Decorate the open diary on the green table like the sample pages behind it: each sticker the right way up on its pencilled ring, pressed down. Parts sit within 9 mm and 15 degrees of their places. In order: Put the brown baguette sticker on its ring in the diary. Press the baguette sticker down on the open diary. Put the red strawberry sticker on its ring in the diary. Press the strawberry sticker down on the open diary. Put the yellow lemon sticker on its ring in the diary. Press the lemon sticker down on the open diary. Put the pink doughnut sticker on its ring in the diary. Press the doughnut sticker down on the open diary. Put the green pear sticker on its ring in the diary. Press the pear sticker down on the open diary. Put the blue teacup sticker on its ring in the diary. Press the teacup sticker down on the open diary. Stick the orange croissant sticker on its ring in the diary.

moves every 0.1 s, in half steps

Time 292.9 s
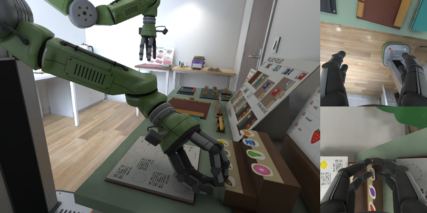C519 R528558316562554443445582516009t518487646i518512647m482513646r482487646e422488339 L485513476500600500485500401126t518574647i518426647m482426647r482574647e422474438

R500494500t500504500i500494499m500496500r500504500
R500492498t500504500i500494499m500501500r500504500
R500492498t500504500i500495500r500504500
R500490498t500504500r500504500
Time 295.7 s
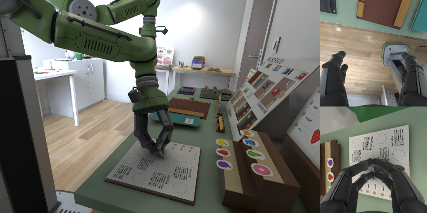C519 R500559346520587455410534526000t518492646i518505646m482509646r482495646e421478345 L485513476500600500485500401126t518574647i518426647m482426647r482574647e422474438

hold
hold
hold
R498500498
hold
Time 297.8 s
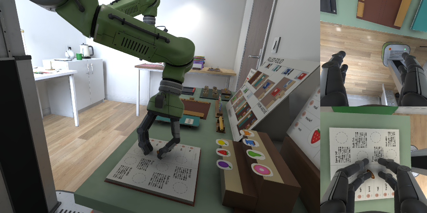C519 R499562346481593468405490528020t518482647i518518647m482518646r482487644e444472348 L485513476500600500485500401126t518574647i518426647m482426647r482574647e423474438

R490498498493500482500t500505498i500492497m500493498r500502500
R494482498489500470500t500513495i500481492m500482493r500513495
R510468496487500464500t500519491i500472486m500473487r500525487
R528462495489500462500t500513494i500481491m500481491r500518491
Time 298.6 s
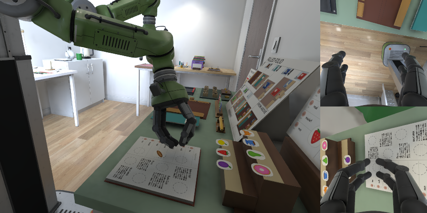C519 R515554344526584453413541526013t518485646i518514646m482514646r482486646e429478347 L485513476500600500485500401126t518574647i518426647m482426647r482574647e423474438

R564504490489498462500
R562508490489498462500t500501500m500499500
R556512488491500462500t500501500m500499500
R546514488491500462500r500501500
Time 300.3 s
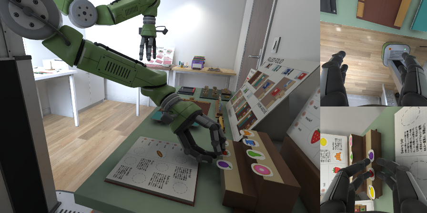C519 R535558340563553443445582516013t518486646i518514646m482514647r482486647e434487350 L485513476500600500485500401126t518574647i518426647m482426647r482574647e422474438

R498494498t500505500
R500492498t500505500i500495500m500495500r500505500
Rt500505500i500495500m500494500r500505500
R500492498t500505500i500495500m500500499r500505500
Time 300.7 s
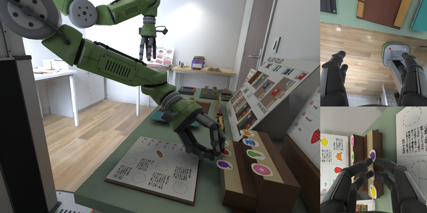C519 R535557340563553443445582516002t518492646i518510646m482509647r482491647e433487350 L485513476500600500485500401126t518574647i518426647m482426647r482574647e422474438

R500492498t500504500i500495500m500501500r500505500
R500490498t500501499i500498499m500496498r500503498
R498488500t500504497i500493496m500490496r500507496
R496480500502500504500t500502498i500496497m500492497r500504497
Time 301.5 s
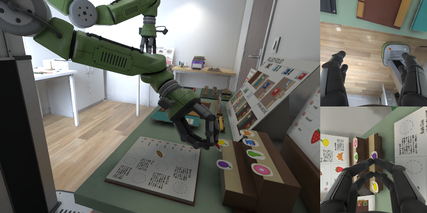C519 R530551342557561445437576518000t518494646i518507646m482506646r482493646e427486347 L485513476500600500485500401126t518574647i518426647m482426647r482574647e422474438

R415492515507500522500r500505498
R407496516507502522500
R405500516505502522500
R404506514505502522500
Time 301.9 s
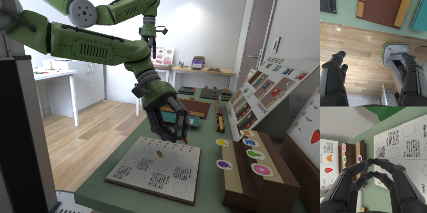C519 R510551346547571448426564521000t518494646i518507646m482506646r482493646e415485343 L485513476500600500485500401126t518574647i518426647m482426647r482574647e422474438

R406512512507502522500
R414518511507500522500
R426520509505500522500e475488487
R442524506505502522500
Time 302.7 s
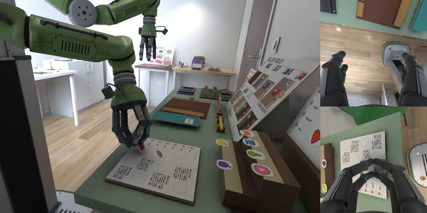C519 R485559350522587455411536526000t518494646i518507646m482506646r482493646e408482340 L485513476500600500485500401126t518574647i518426647m482426647r482574647e422474438

hold
R498500498
hold
hold
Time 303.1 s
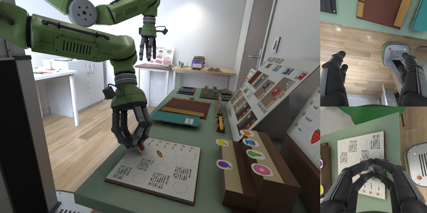C519 R485559350520587455410534527000t518494646i518507646m482507646r482493646e409482340 L485513476500600500485500401126t518574647i518426647m482426647r482574647e422474438

hold
hold
hold
R498506500505500516500
R496512500509500532500t500500499i500499499m500497499r500502499
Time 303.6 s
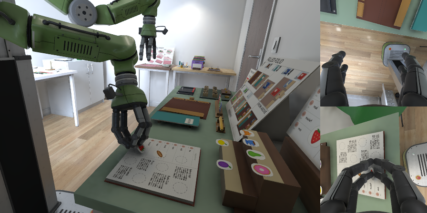C519 R485560350516589457409530527000t518494646i518507646m482507646r482493646e410482341 L485513476500600500485500401126t518574647i518426647m482426647r482574647e422474438

R498514498511500538500t500495501i500505500m500503500r500496500
R498516498511500538500t500490501i500510501m500508499r500492500
R498514498509500538500t500490501i500510501m500507498r500491500
R500510498509500534500m500506499
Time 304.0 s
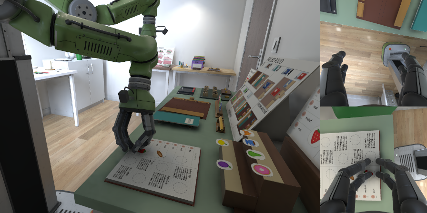C519 R484562350491593464404502528014t518485647i518514646m482513646r482486646e422479345 L485513476500600500485500401126t518574647i518426647m482426647r482574647e422474438

R498508498507500524500m500507501r500495501
R492508498505500514500r500494502
R492508498i500501500m500501500r500493503
Rm500499500r500492504
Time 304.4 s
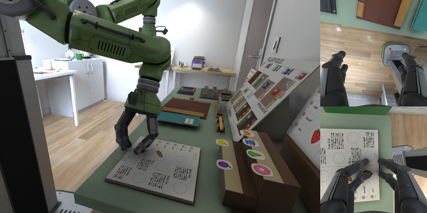C519 R485563350481593468405490528019t518482647i518518647m482519646r482486644e428478346 L485513476500600500485500401126t518574647i518426647m482426647r482574647e422474438

Rr500492504
Rr500491505
Rr500490505
Rr500489505
R492508498498500500500t500503500i500497500m500498500r500495504
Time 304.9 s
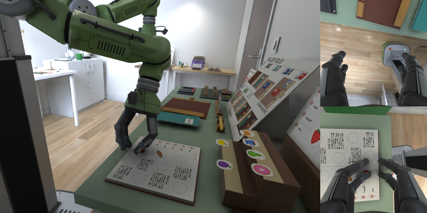C519 R484562350481593468405490528020t518482647i518518647m482518646r482486645e428478346 L485513476500600500485500401126t518574647i518426647m482426647r482574647e422474438

R494494500493500486500t500503499i500495499m500496499r500499501
R502480502489500472500t500511496i500484494m500485495r500512496
R524466505489500464500t500518492i500474488m500475488r500524488
R544460510489500462500t500516493i500477489m500477489r500524489
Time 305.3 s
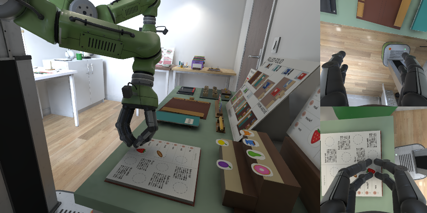C519 R487559351497593462405508529000t518493643i518505642m482506642r482494642e421479345 L485513476500600500485500401126t518574647i518426647m482426647r482574647e422474438

R567466513489498462500t500493503i500510504m500508504r500491504
R585476515489500464500m500509505
R593486512489500464500t500493503i500511504m500509504
R596494510491500462500
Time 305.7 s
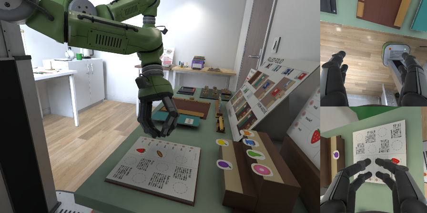C519 R505553354521586454410536527011t518486646i518513646m482513646r482487646e425480348 L485513476500600500485500401126t518574647i518426647m482426647r482574647e422474438

R594502506491498462500i500502501m500502500
R590508502489498462500
R584512499488498460500
R574516495490498460500m500499500
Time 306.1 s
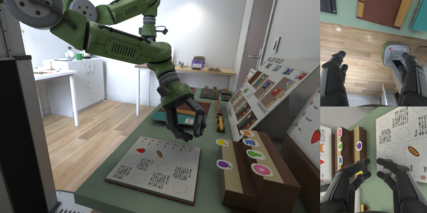C519 R526554354543573448424561522014t518485647i518515647m482515646r482486646e434482353 L485513476500600500485500401126t518574647i518426647m482426647r482574647e422474438

R558518492490498460500
R544518490491500462500
R528516493493500472500
R516510495495498482500
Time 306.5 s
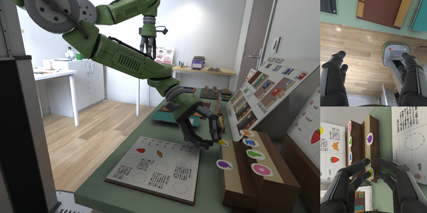C519 R537557353560557443441579517014t518485647i518515647m482514646r482485646e441483357 L485513476500600500485500401126t518574647i518426647m482426647r482574647e422474438

R504504496498498490500
hold
hold
hold
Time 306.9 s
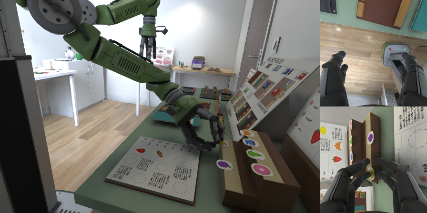C519 R538558353562553443445582516014t518485647i518515647m482514646r482485646e441484357 L485513476500600500485500401126t518574647i518426647m482426647r482574647e422474438

R500498496t500503500i500497500m500498500r500502500
R502496496t500505500i500495500m500495500r500504500
R502494498t500505500i500495500
R502494498t500505500i500495500m500495500r500504500
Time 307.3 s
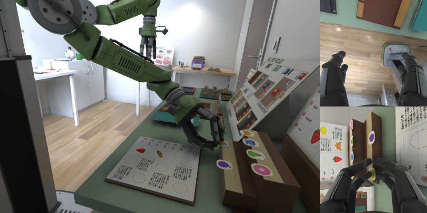C519 R539557353562553443445582516005t518490647i518511647m482511647r482489646e441483357 L485513476500600500485500401126t518574647i518426647m482426647r482574647e422474438

R500492498t500505500i500495500m500500499r500504500
R500492498t500505500i500495500m500501500r500504500
R498490498i500495500m500502500r500504500
R498486498r500504500
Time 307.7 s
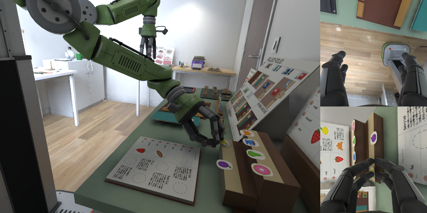C519 R539556352562553443445582516000t518494647i518507648m482511646r482493646e441483357 L485513476500600500485500401126t518574647i518426647m482426647r482574647e422474438

R496482498500500502500t500505498i500493497m500495498r500504498
R490478498502500508500i500493496m500494498r500504498
R472478501504500512500
R450484498505500516500t500505498i500493497
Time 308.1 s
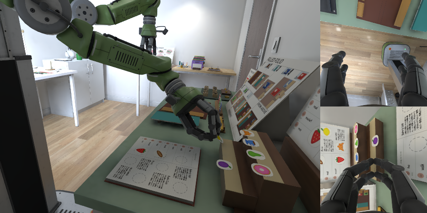C519 R535552353559559444439577518000t518494647i518507647m482508646r482495646e437484355 L485513476500600500485500401126t518574647i518426647m482426647r482574647e422474438

R429488485505500518500
R419490471505500518500
R416494457505502518500i500493497m500496499
R418498449505502518500t500504498i500494497
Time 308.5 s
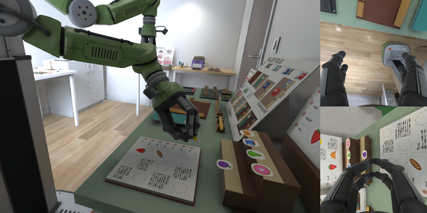C519 R518550346550568447429568521000t518495647i518507647m482508646r482495646e422487347 L485513476500600500485500401126t518574647i518426647m482426647r482574647e422474438

R422502443505502520500
R424506439505502520500
R427508437505502518500
R429512437505502518500t500503498
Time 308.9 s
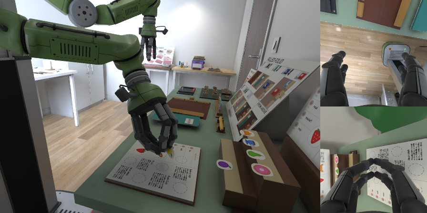C519 R501552333540577450421556524000t518495647i518507647m482508646r482494646e408487338 L485513476500600500485500401126t518574647i518426647m482426647r482574647e422474438

R436516442505500518500
R442518452505500518500i500495498
R455522464505502518500
R467522475505502518500
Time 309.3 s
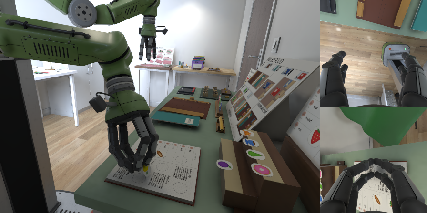C519 R490556324529584453414544526000t518494646i518507647m482508646r482494646e400486335 L485513476500600500485500401126t518574647i518426647m482426647r482574647e422474438

R479520487505500520500
R490514494505500518500
R496506498502500510500
R498500498500500504500t500503499
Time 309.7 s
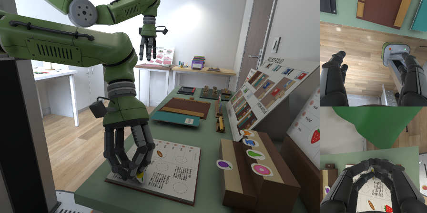C519 R488559323520587456410534527000t518494646i518507647m482508646r482494646e402485336 L485513476500600500485500401126t518574647i518426647m482426647r482574647e422474438

hold
hold
R498500500t500503498i500496498
hold
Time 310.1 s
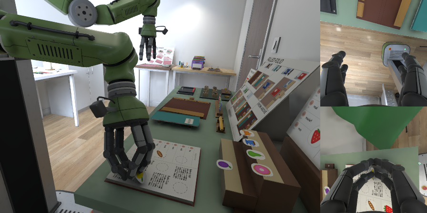C519 R488559323520587455410534527000t518494646i518507647m482508646r482494646e402485336 L485513476500600500485500401126t518574647i518426647m482426647r482574647e422474438

hold
hold
R498500500500500502500t500502499
R496506500505500516500t500500499i500498499m500498499r500502499
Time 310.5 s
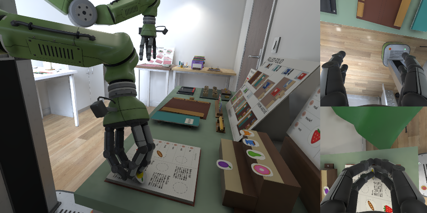C519 R488560323518588456409532527000t518494646i518507646m482508646r482494646e403485336 L485513476500600500485500401126t518574647i518426647m482426647r482574647e422474438

R496510498509500530500t500494500i500505500m500503500r500496500
R498512498511500536500t500487500i500512500m500507500r500490500
R500514500511500538500t500487501i500513501m500507500r500490501
R502512500509500536500t500492500m500506499r500490501
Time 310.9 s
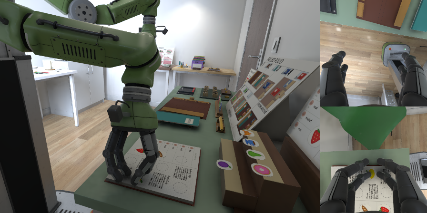C519 R487562323494593463404505528020t518481647i518517647m482515646r482485646e415483337 L485513476500600500485500401126t518574647i518426647m482426647r482574647e422474438

R500508500509500532500t500498500i500504500m500505500r500495500
R496508500507500524500m500505501r500497501
R492510500505502514500m500501501
Rt500501500
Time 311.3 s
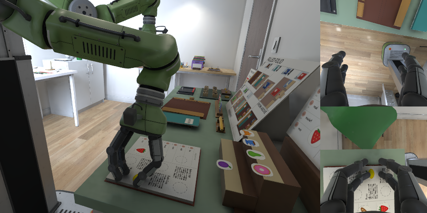C519 R487562323481593467405491529023t518480646i518519647m482519647r482484645e426481337 L485513476500600500485500401126t518574647i518426647m482426647r482574647e422474438

R490512500500500504500i500499500m500499500r500496503
Re506484500
Rt500501500r500495503e506488502
Rr500493504
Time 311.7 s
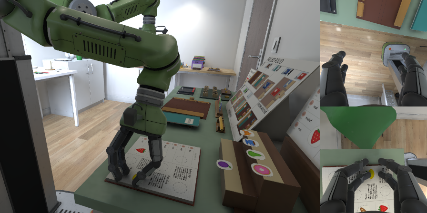C519 R487562324481592467405490528021t518482646i518519647m482518647r482486644e427479337 L485513476500600500485500401126t518574647i518426647m482426647r482574647e422474438

R492510498r500492504
R492508498500500500500t500502500i500497500m500497500r500496503
R492498498496500488500i500496499m500496499r500499502
R498482498491500476500t500510496i500485494m500484494r500511496
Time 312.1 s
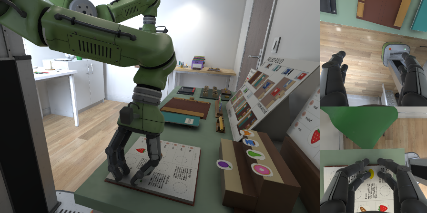C519 R487562323486593466404496529016t518484646i518515646m482515646r482485646e424479337 L485513476500600500485500401126t518574647i518426647m482426647r482574647e422474438

R514462495489500468500t500519492i500473487m500473487r500525488
R532452495489500466500t500521490i500471484m500471484r500529484
R550452492489500466500t500512495i500483492m500482491r500519491
R566454489491498468500t500492504i500512506m500510505r500490505
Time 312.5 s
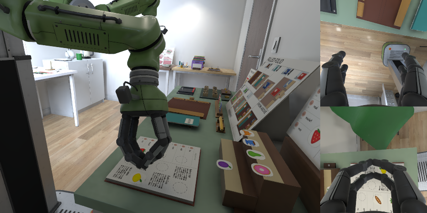C519 R496552322509591459406522528000t518493643i518503642m482505642r482494643e416480337 L485513476500600500485500401126t518574647i518426647m482426647r482574647e422474438

R576462487491498468500m500511505
R577470485491500466500
R579478485491500466500r500495501
R579482485491500466500m500502500
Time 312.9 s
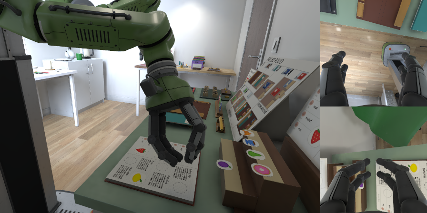C519 R514546319530583453414545525014t518485647i518515647m482515647r482485647e419481338 L485513476500600500485500401126t518574647i518426647m482426647r482574647e422474438

R581490483491500466500
R579498483491500466500
R573504483491498466500i500499500m500499500r500501500
R565510483489498466500
